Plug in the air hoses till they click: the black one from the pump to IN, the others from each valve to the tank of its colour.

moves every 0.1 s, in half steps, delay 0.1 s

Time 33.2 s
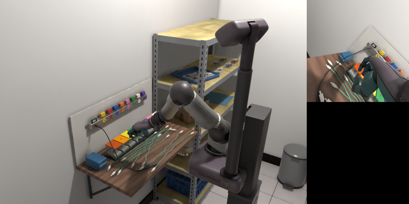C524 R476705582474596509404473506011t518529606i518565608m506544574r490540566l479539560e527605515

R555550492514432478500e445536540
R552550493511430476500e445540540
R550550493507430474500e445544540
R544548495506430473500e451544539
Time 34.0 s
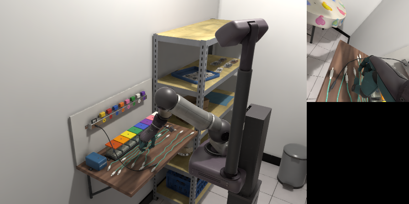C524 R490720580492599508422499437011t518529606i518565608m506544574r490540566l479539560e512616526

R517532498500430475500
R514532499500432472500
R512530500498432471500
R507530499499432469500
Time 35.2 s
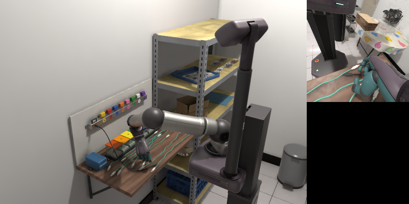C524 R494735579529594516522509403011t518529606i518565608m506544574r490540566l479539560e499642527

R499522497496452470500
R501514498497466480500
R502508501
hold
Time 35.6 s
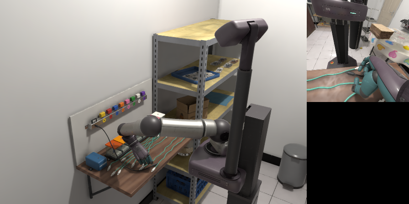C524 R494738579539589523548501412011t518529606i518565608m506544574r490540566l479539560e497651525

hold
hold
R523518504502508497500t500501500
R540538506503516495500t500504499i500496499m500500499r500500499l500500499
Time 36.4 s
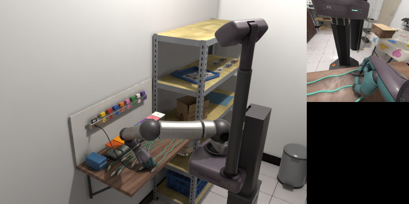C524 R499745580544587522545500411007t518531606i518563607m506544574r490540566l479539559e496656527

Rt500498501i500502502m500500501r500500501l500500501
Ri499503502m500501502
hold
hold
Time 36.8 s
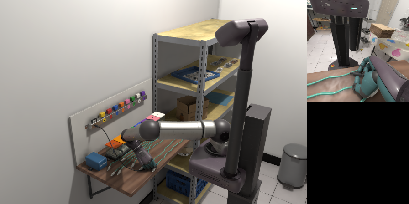C524 R500746580545587520543499410005t518532606i519561607m506543573r490540566l479539560e496656528

hold
R507512499504500500500i498503502m500502502
Ri498504502
hold
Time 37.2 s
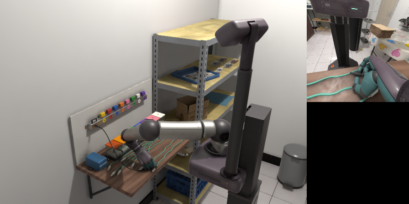C524 R500746580545587520543498410007t518531606i518562607m506543574r490540567l479539560e495657529

Ri498504502
R504512497
hold
Ri498503503
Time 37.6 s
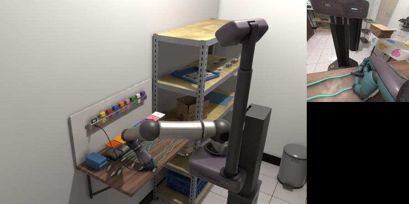C524 R501746581545587519543498410008t518531606i518563607m506544574r490540567l479539560e495657529

hold
Rt499500501
hold
hold
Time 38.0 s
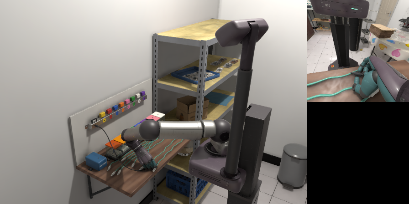C524 R501746581545587519543498410008t518531606i518563608m506544574r490540567l479539560e495657529

hold
hold
R504508497503494502500
R505506496504488505500
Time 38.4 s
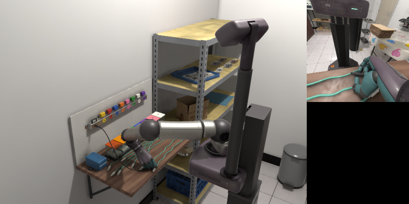C524 R501746581545587520543498410008t517531607i518563608m506544574r490540567l479539560e495657529

R507504495503480506500
R507506495503476506500
R510510494502474508500t500500499
R507516495502474508500i499502501
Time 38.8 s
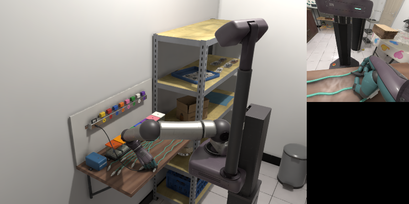C524 R501746580542588523549499413008t517531607i518563608m506544575r490540567l479539560e496656526

R508520498502480505500
R507526499
hold
R506526501
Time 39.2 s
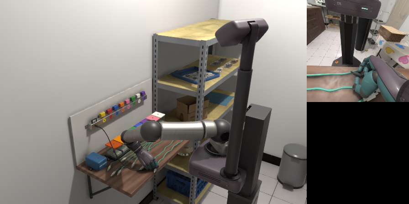C524 R501746580537589526558499419008t517531606i518563608m506544574r490540567l479539560e497654523

hold
Rm501501501
Rt500500501
hold
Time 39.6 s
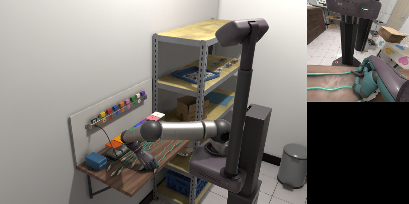C524 R501746580537590525559498419008t517531606i518563608m506544575r490540567l479539560e497655523

hold
hold
hold
Rt501499500m499502502
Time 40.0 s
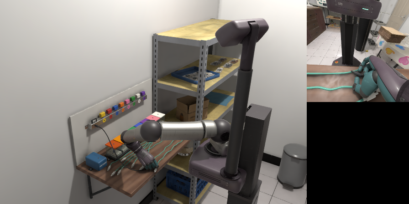C524 R501747580537590525559498419007t517531607i518564607m507543574r490540567l479539560e497655523

Ri498502503
hold
Rm499503502
hold
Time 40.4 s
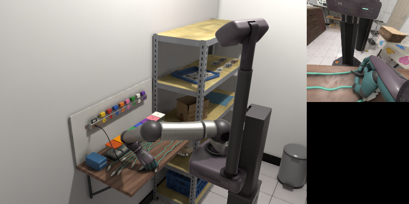C524 R501747580537589526559499419008t518531606i518563607m507543574r490540567l479539560e497655523

Ri498502503
hold
Ri498501504
hold
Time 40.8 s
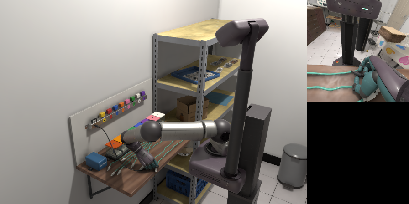C524 R501747580537589526559499419008t518531606i518563607m506544574r490540567l479539560e497655523

Rm500501503
R508524502508500502500
R509530500511506501500t499500500
R510534499513510501500i497502504
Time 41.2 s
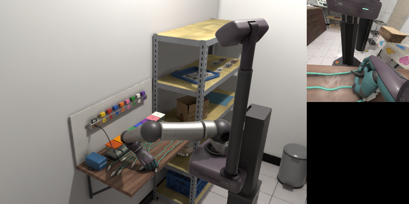C524 R501747580537589526559499419008t518530606i518563607m506543575r490540567l479539560e497655523

R510534499512510500500
hold
hold
hold
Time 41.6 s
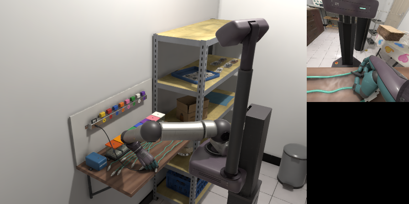C524 R501746580539588525555499417007t517531606i518562608m506543574r490540567l479539560e497655523

Rt501500500m500503502
hold
Rt501505500i500497502m500502501
Rt500505500i500496501m500501501
Ri500501501m500500501
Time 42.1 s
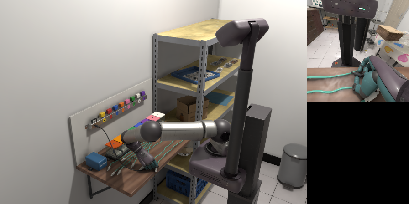C524 R501747580540588525555499417005t518532607i519561607m506543574r490540567l479539560e497656524

Rt499504500i499502501
Ri499502501
Rt499503500i498502501
Rt500500499i499499501m500501500r500500499l500500499
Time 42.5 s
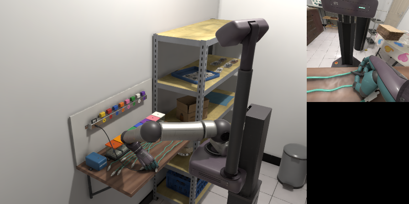C524 R501747580539588526555500416002t518535606i520561606m506542574r490540567l479539560e497656523

Rt500506496i500494498m500501498r500500497l500500498
Rt501511494i501489496m500500497l501500497
Rt501514492i501487494m500500497r500500497
Ri501488495m500500497r500500497l501501497
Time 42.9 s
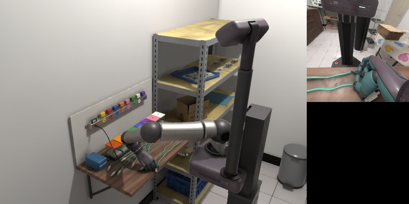C524 R501747580539588526555500416000t519537604i520559604m506542570r490540564l479539558e497656523

Rt501513494m500500497r500500497
Rm500500497r500500497l500500498
Ri499488496m500501498r500500497l500500498
Rm500501498l500500498
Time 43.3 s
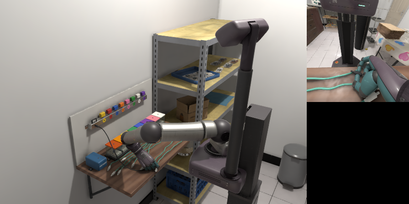C524 R501748579539588527555502416000t520537604i522558604m506542566r490540561l479539555e497656522

Rr500501497l500501498
Rt501513494m500502499l500501498
hold
Rm500502500r499501499l500501499
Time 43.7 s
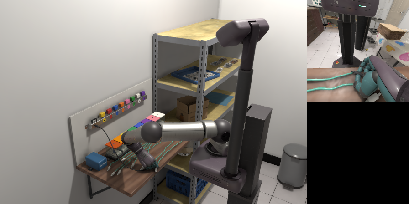C524 R502747580539588527555501417000t518537604i519558604m507543563r490541557l479540552e497656522

hold
hold
Rm500501500r500502499l500501499
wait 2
R502508501
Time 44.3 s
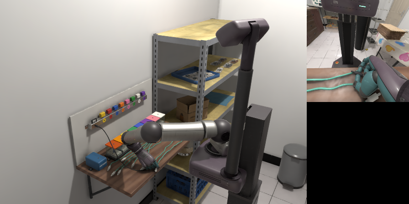C524 R502747580539588527555501417000t519537604i520558604m507544562r490543556l478542551e497656522

R502492501504500505500
R498474499502500513500
R494460499500500525500t501514493i502488495
R490454497496498539500e521430479
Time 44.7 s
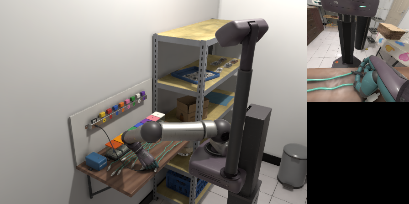C524 R502747580538588527555502417000t518537604i519558605m507545562r490543556l478542551e498654522

R489456496492498546500t501511495i502490496e524418486
R484462496490498551500t501506497i501494498r500501499e525418496
R477466496489500553500t501506497i501495498e525418509
R469466494486502554500t501506497e525420516
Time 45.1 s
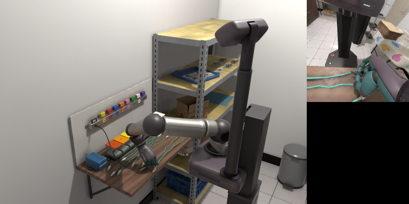C524 R499740579518595525554511417000t518537605i519558607m507545562r490543556l478542551e501643519

R461464492484502553500e524424523
R455464491482504552500e522430531
R450466490481504551500e522436535
R448466491478506552500e519442540
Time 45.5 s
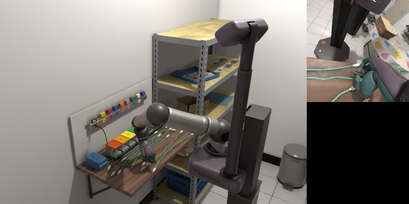C524 R492735577491598517549519415000t518537605i519558607m507545562r490544555l478542550e505631522

R446466490478508552500
R444466489476512551500
R441468487477514549500
R438468488476518546500
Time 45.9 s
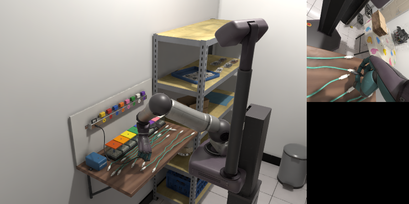C524 R483730575466594507540521411000t518537605i519558607m507545562r490544555l478542550e507623528

R435470489476520546500
R432470490477524545500
R431472491476528544500
R430472490478530540500
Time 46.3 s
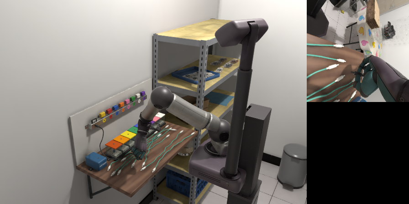C524 R472725573445584500527518405000t518537605i519558607m507545562r490544555l478542550e509618535

R428474494478534538500t501507497i501493497r500499500
R425476495480538535500t501509496i501492496
R425480495483540534500t501511494i501490495
R424482496484544532500t502512493i502489494e498502503
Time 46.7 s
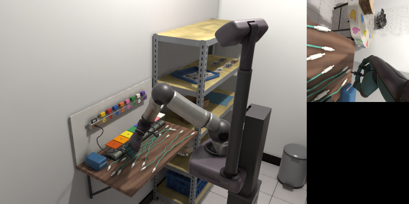C524 R460721572430571502507510401000t517537606i519558607m507545562r490543555l478542550e510616540

R425486499487546532500t502514492i502488493
R426488502491546529500t502515491i502486492
R427492503493548528500
R428496506495548525500t503516491i503486492
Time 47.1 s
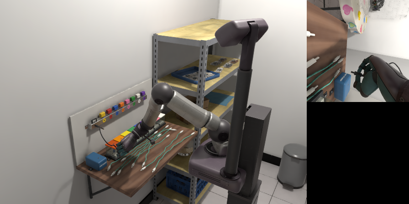C524 R448718572421559515483502401000t517537606i519558607m507545562r490543555l478542550e510616540

R428498506498550524500
R427500507501550523500
R426502509502550524500
R416508515504546521500
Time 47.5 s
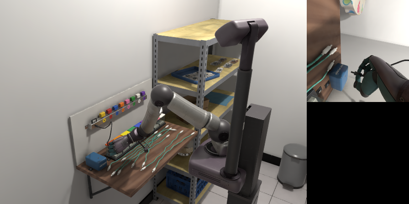C524 R436718573420550534459496409000t517537606i518558607m507545562r490543555l478542550e509618537

R409514523504540518500e474552469
R422524525e471556482
R444528522
R470524513501506503500
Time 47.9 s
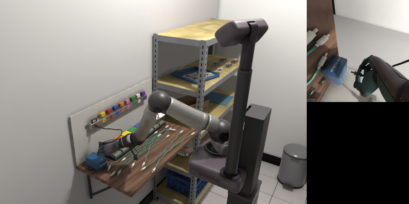C524 R423719577425541552441493420000t517537606i518558607m507545562r490543555l478542550e506624533

Rt503515492i503487493
Rt502510495i502491496r500501500
Rt501507496i501494497
Ri501493497
